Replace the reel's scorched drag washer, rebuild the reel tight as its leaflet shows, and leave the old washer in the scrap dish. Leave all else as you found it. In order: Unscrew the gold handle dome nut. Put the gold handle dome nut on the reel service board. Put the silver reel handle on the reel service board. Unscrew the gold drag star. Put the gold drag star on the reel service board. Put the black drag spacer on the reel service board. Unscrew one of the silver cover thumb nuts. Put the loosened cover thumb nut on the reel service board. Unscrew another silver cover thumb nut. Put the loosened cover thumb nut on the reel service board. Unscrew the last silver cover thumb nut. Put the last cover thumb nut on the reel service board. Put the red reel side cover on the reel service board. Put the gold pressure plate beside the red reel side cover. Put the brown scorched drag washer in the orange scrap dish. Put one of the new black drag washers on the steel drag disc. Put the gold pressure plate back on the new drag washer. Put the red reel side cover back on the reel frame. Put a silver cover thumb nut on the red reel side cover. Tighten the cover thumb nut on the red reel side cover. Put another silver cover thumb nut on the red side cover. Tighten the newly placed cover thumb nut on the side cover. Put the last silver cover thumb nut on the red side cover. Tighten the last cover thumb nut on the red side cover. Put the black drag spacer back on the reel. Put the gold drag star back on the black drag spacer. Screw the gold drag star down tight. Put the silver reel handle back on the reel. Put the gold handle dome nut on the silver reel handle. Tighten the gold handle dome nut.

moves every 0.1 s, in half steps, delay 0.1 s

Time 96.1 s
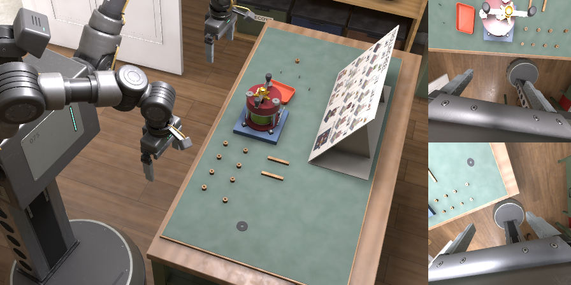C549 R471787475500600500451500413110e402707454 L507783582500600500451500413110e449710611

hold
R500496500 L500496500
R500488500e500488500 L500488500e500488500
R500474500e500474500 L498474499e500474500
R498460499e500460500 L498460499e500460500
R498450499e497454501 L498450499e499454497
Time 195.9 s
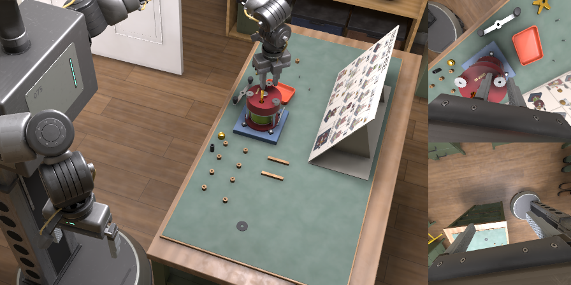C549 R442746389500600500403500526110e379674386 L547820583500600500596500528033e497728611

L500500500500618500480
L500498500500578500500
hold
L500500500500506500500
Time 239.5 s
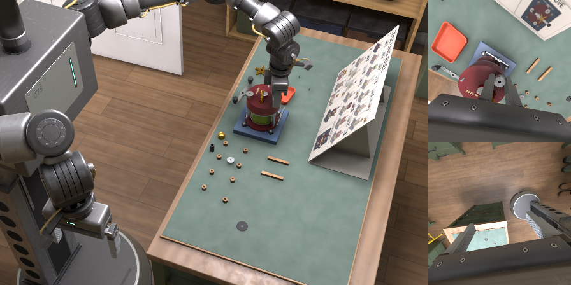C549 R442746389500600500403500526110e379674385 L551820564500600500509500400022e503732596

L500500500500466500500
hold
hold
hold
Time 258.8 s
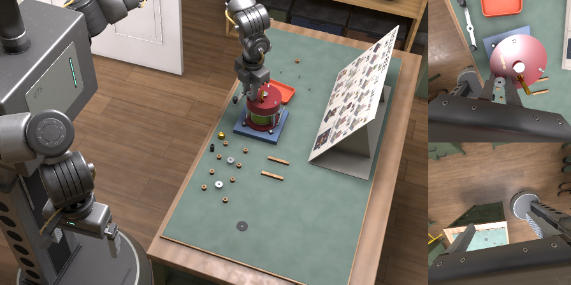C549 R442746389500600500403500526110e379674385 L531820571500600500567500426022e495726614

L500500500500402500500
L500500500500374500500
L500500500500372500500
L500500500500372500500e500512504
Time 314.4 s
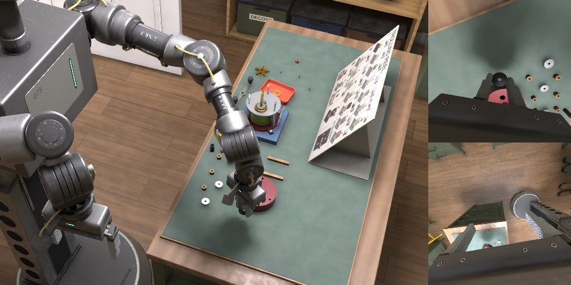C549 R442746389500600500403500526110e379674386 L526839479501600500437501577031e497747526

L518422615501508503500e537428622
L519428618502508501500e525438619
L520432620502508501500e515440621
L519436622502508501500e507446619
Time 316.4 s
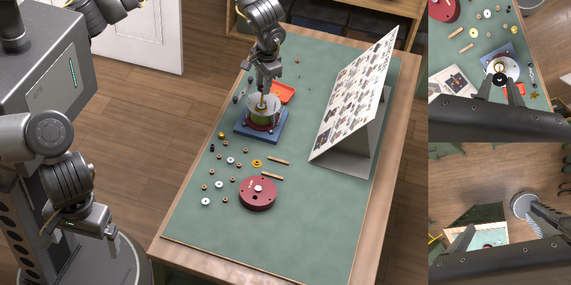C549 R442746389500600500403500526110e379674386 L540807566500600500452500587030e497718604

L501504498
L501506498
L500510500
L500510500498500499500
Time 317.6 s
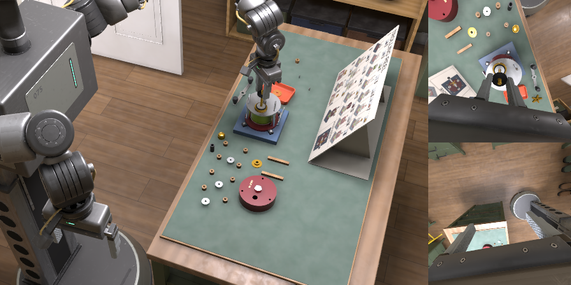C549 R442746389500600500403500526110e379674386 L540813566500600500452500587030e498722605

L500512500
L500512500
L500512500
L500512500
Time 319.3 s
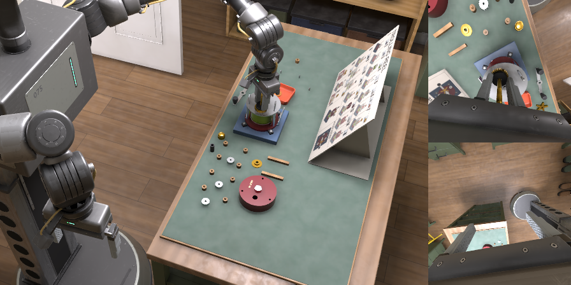C549 R442746389500600500403500526110e379674386 L541825566500600499452500587030e500730604

hold
L500500500500500500500
hold
hold
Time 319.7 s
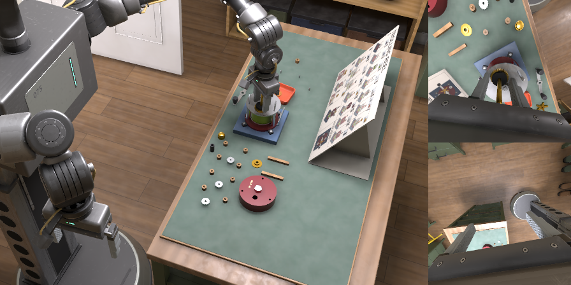C549 R442746389500600500403500526110e379674386 L540825566500600500452500587042e500730604

hold
L500478500
L500452500
L500430500
L498422499
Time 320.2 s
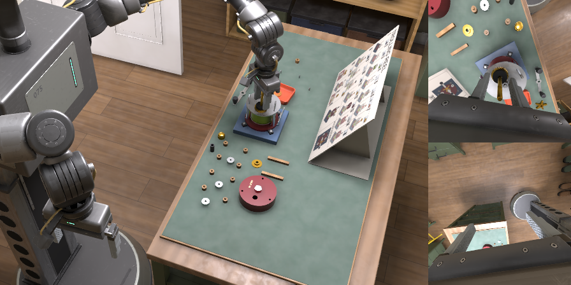C549 R442746389500600500403500526110e379674386 L541821566500600500452500587042e499728605

L498418499500498500500
L500422496502496501497
L498446481502490501500
L497478461500482500500
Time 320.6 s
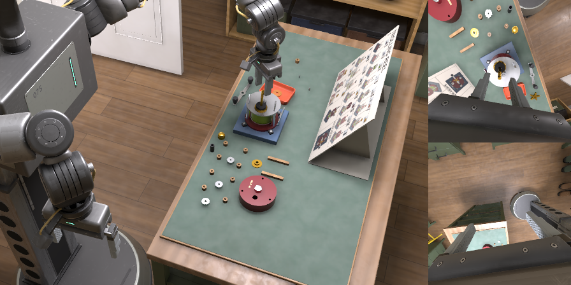C549 R442746389500600500403500526110e379674386 L540806566500600500450501587042e497720606

L495526437500472500495e519510456
L495564418500466500490
L495592413500460500500
L495604413500458500497
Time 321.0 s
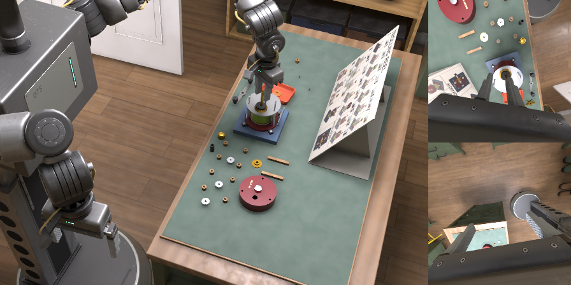C549 R442745389500600500403500526110e379674386 L540808554500600500436500577029e500721598

L494608420500456500500
L493610423498458499500
L495606433498462499500
L495598446498468499500e509568440
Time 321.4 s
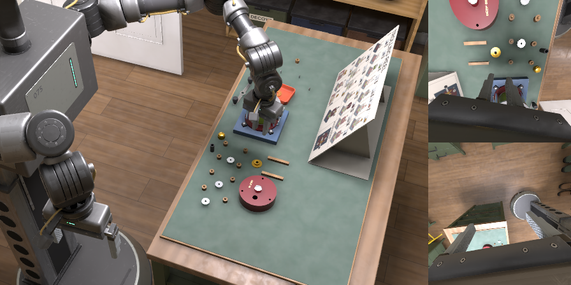C549 R442746389500600500403500526110e379674386 L539829538500600500417500555026e506736583

Re500500500 L498578463e504550455
L499554479500494500500
L499530493
hold
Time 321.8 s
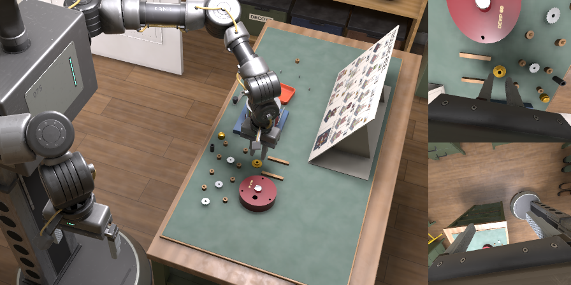C549 R442746389500600500403500526110e379674385 L538846530500600500410500543026e508747574

L498500504498500499500
hold
hold
hold
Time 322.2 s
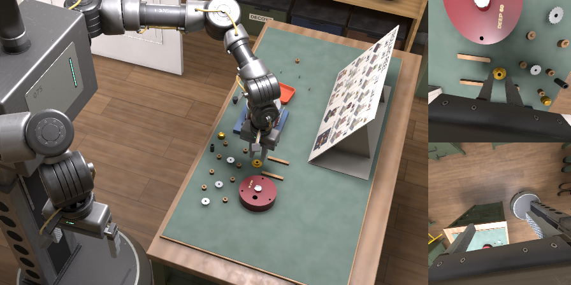C549 R442745389500600500403500526110e379674386 L538847530500600500409500542026e508748574

L501516498
L500532500
L500536500
L500526500
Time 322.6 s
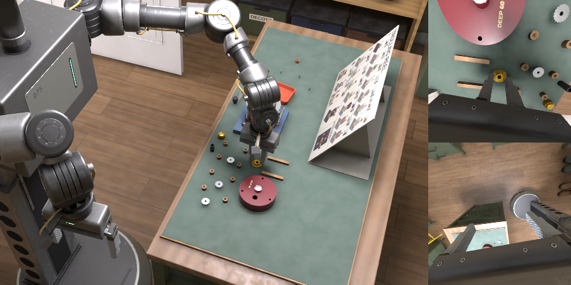C549 R442746389500600500403500526110e379674386 L538851529500600500409500542026e507750573

L500514500
hold
hold
L500500500500500500483
L500500500
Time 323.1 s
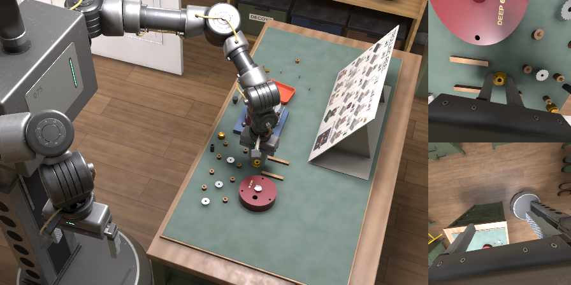C549 R442746389500600500403500526110e379674386 L538853529500600500409500543026e507752572

hold
hold
hold
hold
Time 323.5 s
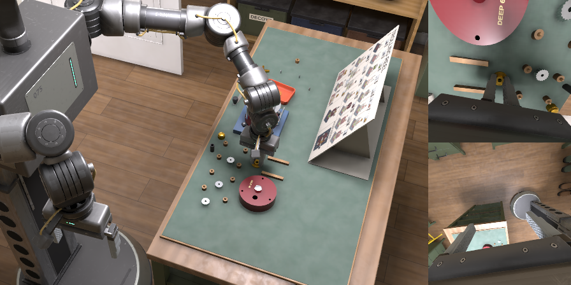C549 R442746389500600500403500526110e379674386 L538853529500600500409500542015e507752572

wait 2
L500476500500506500500
L499450502500516500500
L500416509500530500500
L500394518500544500500
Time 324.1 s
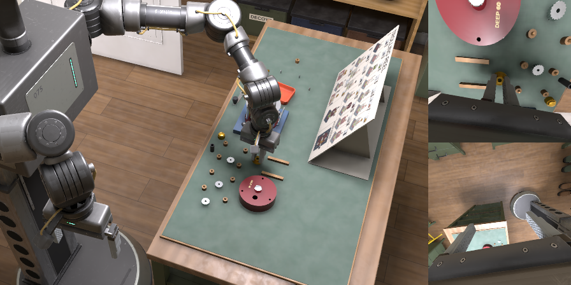C549 R442746389500600500403500526110e379674386 L538847530500600500413500549015e507749573

L502380532500554500500
L503382544500556500500e487408545
L504388560502556501500e480410555
L505396573502556501500e476422559
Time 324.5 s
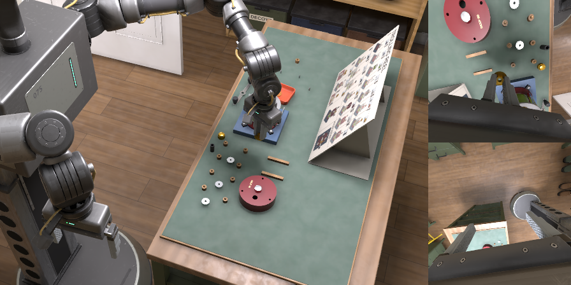C549 R442746389500600500403500526110e379674386 L539824536501600499436501577015e506733582

L505406587502556501500e471434568
L506420594500554500500e468444571
L507446597500546500500
L507470592500536500500
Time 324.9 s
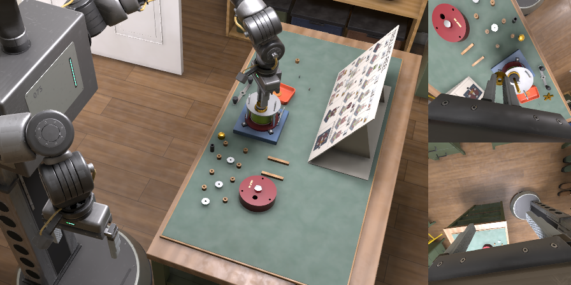C549 R442746389500600500403500526110e379674386 L540806554501600500469501595015e501719595

L505498567502520501500
L504514538502508501500
L502516514
hold
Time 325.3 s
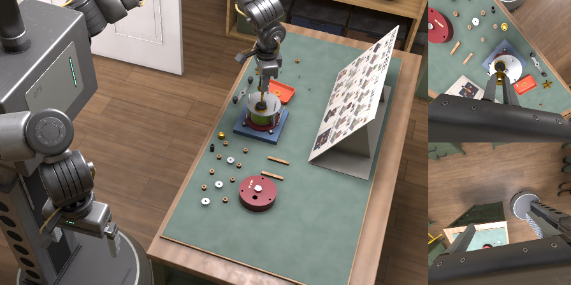C549 R442745389500600500403500526110e379674386 L541806566500600500481500598015e497718604

L500500500
hold
hold
L500502500
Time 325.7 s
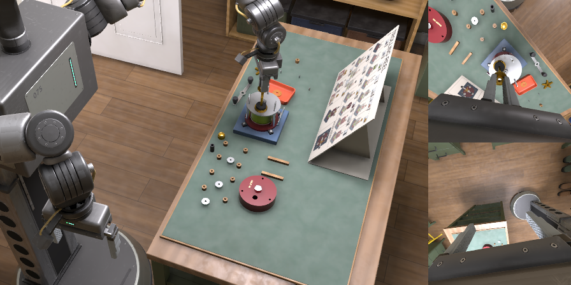C549 R442746389500600500403500526110e379674386 L540806566500600500481500598015e497718604

L501504498
L501506498
L500508500
L499510502
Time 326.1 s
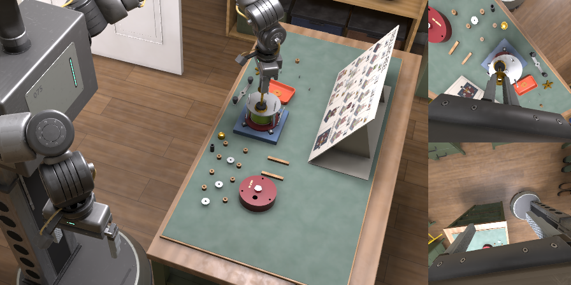C549 R442746389500600500403500526110e379674386 L541807566500600500481500598015e497718604

L499512502
L500512500
L500512500
L500512500
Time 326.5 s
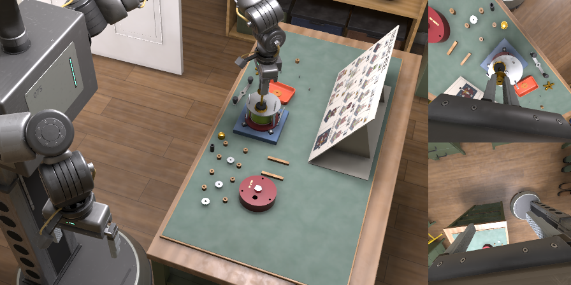C549 R442746389500600500403500526110e379674386 L541810566500600500481500598015e498720604

L498512499
L498512499
L500510500
L500510500
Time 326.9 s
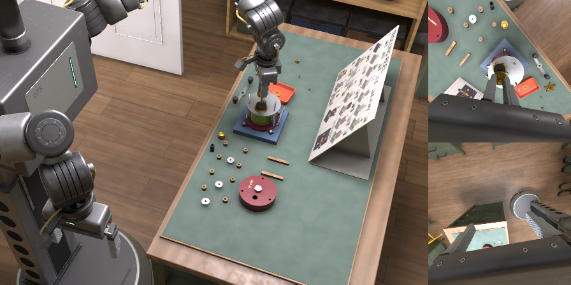C549 R442746389500600500403500526110e379674386 L540812566500600500481500598015e498721604

L500512500
L500512500
L500512500
L500510500
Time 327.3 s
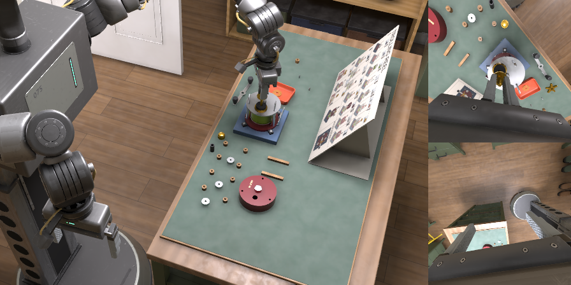C549 R442746389500600500403500526110e379674386 L541814566500600500481500598015e498722604

L500512500
L500508500
hold
hold
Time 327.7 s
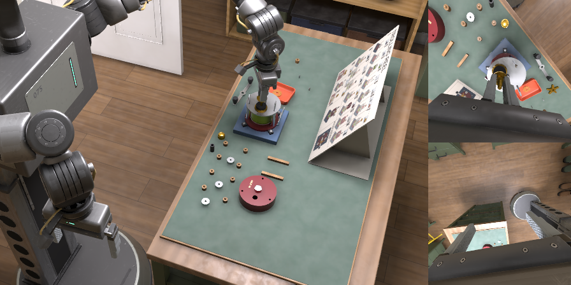C549 R442746389500600500403500526110e379674386 L541816566500600500481500598015e499724604

L498520499
L500540500e505532503
L499542502e506534501
L500528500e503524504
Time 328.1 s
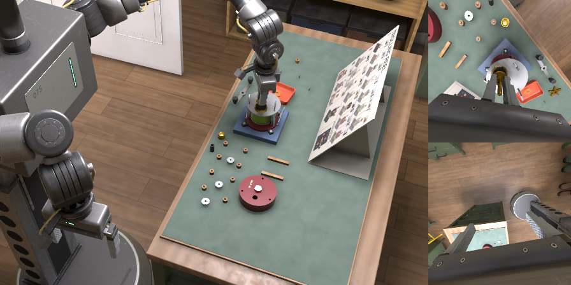C549 R442746389500600500403500526110e379674386 L541821566500600500481500598015e499726604

L500512500e501510503
L498504499500500500511e500502500
hold
hold
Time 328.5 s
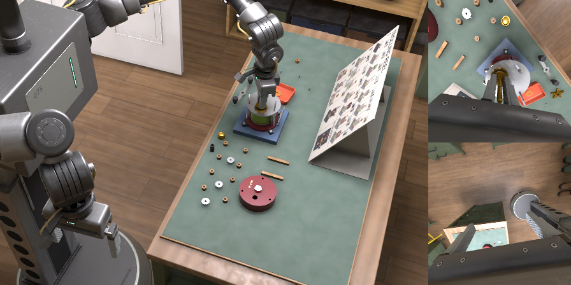C549 R442746389500600500403500526110e379674386 L540824566500600500481500598025e500729604

hold
hold
hold
hold
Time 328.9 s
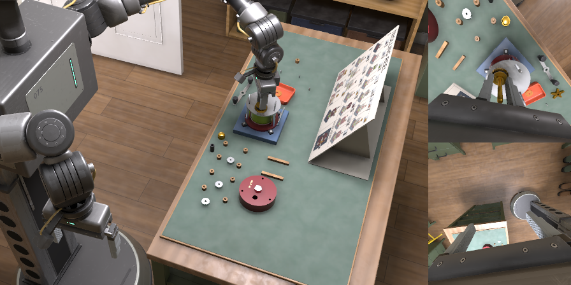C549 R442746389500600500403500526110e379674386 L541824566500600500481500598026e500729604

hold
L500478500
L500454500
L500434500
L499426502
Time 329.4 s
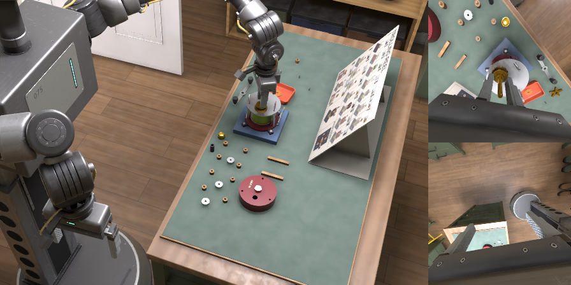C549 R442746389500600500403500526110e379674386 L541818566500600500481500598026e499725605

L500420500500498500500
L500422496500496500500
L498430477500492500500e493452481
L497444452500486500503e500454462
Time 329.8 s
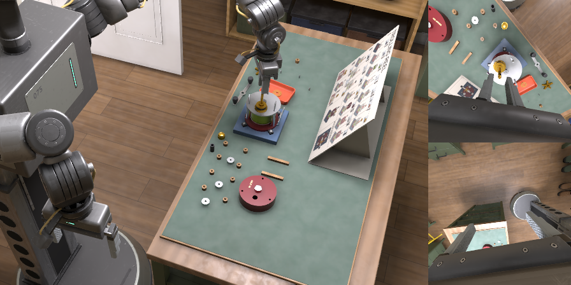C549 R442746389500600500403500526110e379674386 L541805565500600500480500598026e497719605

L495476418500482500500e513470437
L493510395500480500500e525498421
L494538384502478501500e532520411
L497552383499476502500e531532408
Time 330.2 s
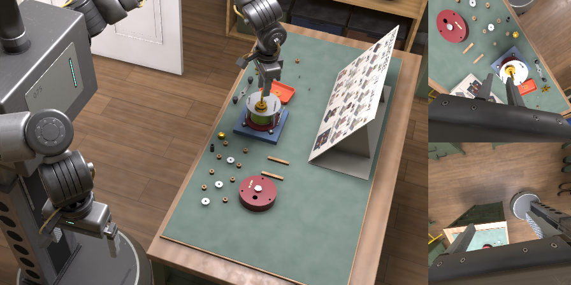C549 R442746389500600500403500526110e379674386 L540799551501600500469500595029e499713595

L495564386499476502500
L494570393498476499500
L492572396498478499503
L493576399498476499500
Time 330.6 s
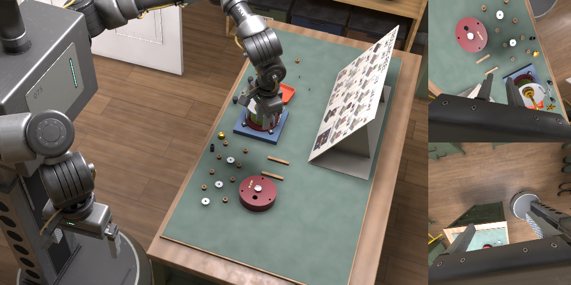C549 R442746389500600500403500526110e379674386 L539811529500600500454500589029e505721576

L493580399500476500500
L495584404501478498500
L496582416500484500500
L496576429498488499500
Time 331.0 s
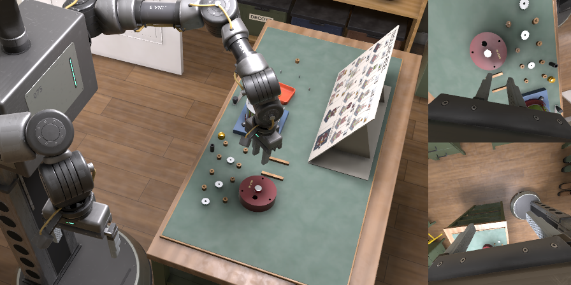C549 R442746389500600500403500526110e379674386 L538826509500600500440500580032e506734556

L498560454
L497544474
L500522491
L501508498
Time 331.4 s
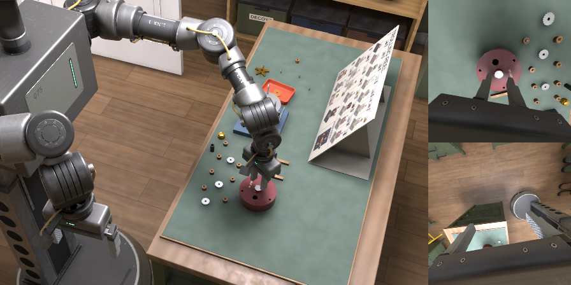C549 R442746389500600500403500526110e379674386 L537839498500600500436500577032e504745544

hold
hold
L500512500
L500524500
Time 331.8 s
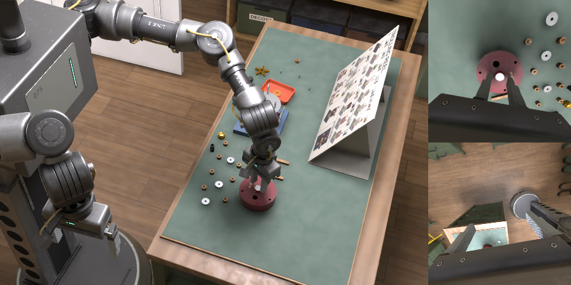C549 R442746389500600500403500526110e379674386 L537840498500600500436500577032e504746543

L499528502
L500520500
L500512500
hold
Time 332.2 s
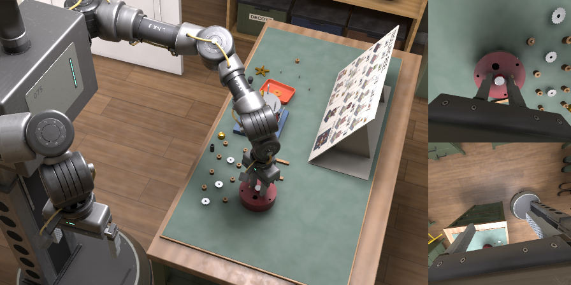C549 R442746389500600500403500526110e379674386 L537845498500600500436500577032e504749543

hold
L500498500500498500480
hold
L500500500500500500500
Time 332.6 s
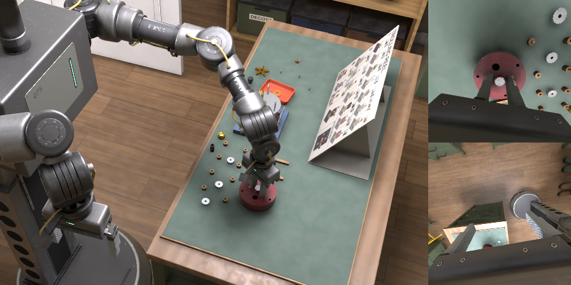C549 R442746389500600500403500526110e379674386 L537845498500600500435500576022e504749542

hold
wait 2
L499476502
L500448504
L503414521e509432536
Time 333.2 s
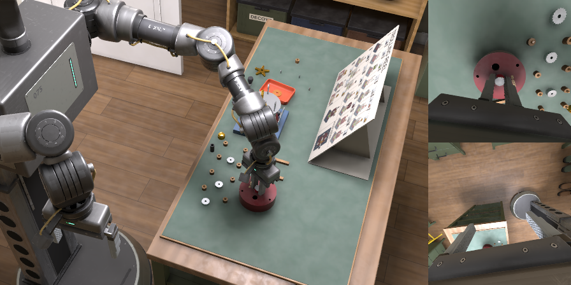C549 R442746389500600500403500526110e379674386 L537844498500600500436500577021e504748543

L501398540e511418556
L504390566
L506396585
L509406602
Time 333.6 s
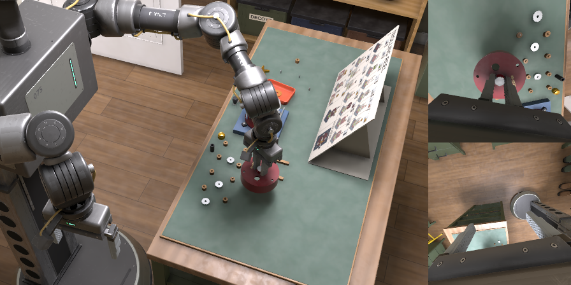C549 R442746389500600500403500526110e379674386 L537826504501600500436501577021e506734553

L508416608
L508424613e485432595
L509428615e479436594
L509436620e475446592
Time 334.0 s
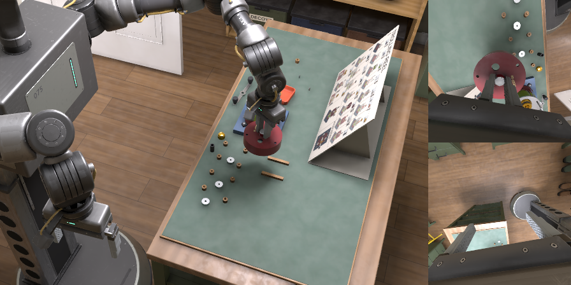C549 R442746389500600500403500526110e379674386 L539808525500600499436501577021e505721573

L508444622
L510452627
L509462629
L511480621
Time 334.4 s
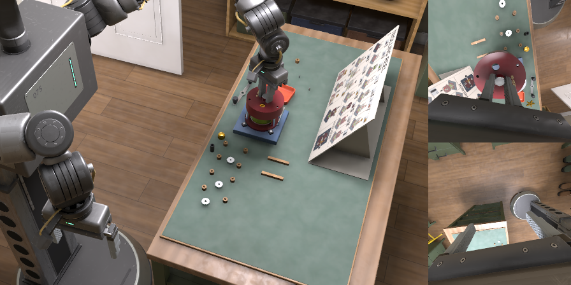C549 R442746389500600500403500526110e379674386 L541797550500600499436501577021e499713593

L509498606
L505516571
L503526539
L502520514
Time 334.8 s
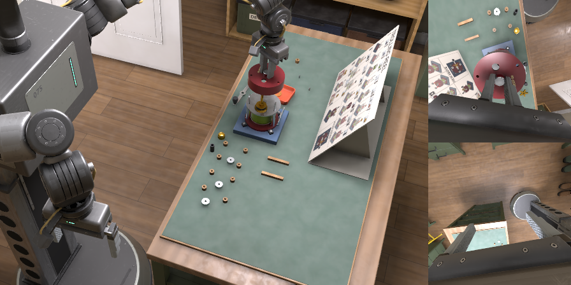C549 R442745389500600500403500526110e379674386 L543796571500600499436501577021e495714607

hold
hold
hold
hold
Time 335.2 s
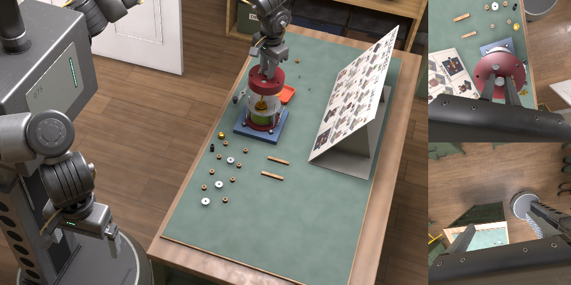C549 R442746389500600500403500526110e379674386 L543798572500600500436500577021e495715608

L500516500
L501532498500498500500e504510497
L498548499
L498552499
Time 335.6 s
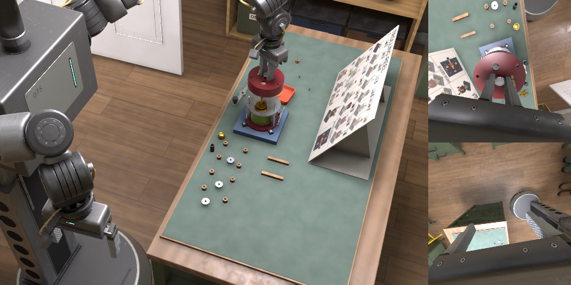C549 R442746389500600500403500526110e379674386 L543801572500600500435500576021e495716607

L498556499
L500552500
L500542500
L500528500
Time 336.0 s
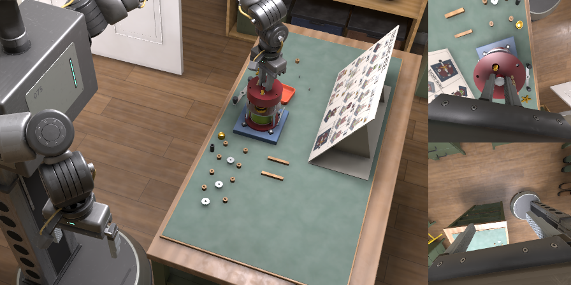C549 R442745389500600500403500526110e379674386 L543812572500600500435500576021e497722607

L500514500
hold
hold
hold
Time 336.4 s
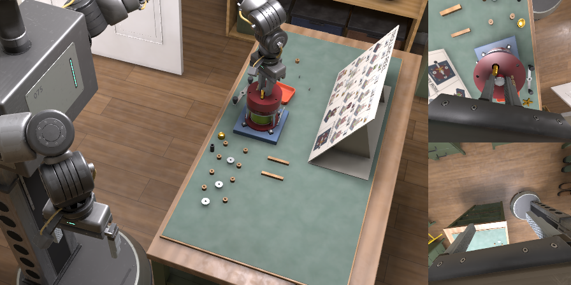C549 R442746389500600500403500526110e379674386 L543816572500600500435500576021e498724607

hold
L500502500
L500504500
L498508499
L498508499
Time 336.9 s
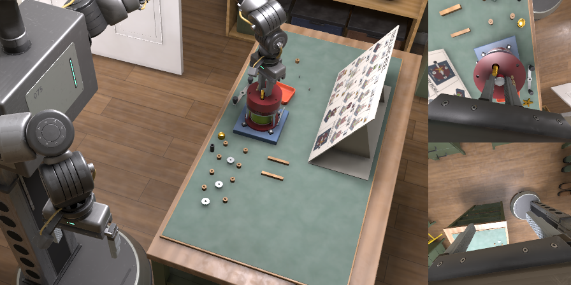C549 R442746389500600500403500526110e379674386 L543817572500600500435500576021e498724607

L500508500
L500508500
L500508500e503518504
L500508500
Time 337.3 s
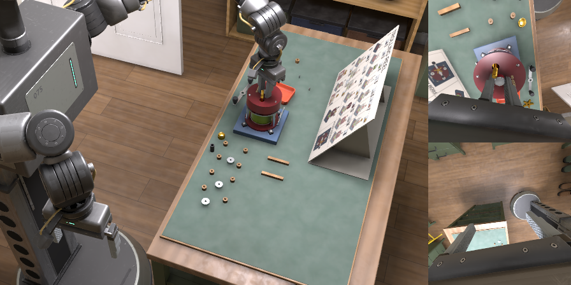C549 R442746389500600500403500526110e379674386 L543819572500600500435500576021e498725607

L499508502
L499508502
hold
L500500500500500500511
